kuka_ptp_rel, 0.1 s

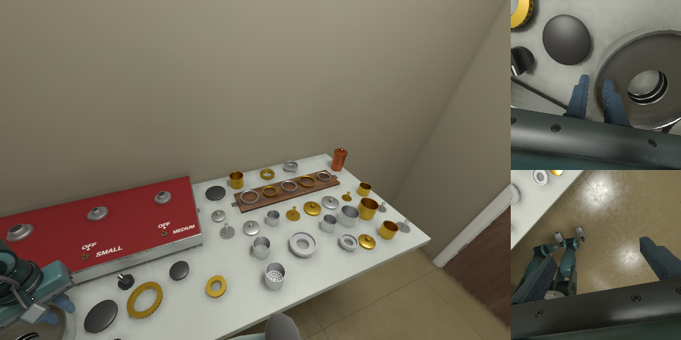R joints 128 77 -98 106 -73 116 -148, 358 -401 384, 0 0 -100, 0 -100 0, 110. L joints 71 105 -104 125 -106 61 -106, 232 445 60, 0 -1 -100, -78 63 0, 19. Torso joints 479. Base. Camera 116 9 571, 79 8 -60, 11 -99 0

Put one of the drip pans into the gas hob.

L: PTP_REL {A1 -0.39, A2 -0.42, A3 -0.46, A4 -0.35, A5 -0.46, A6 -0.77, A7 0.31}
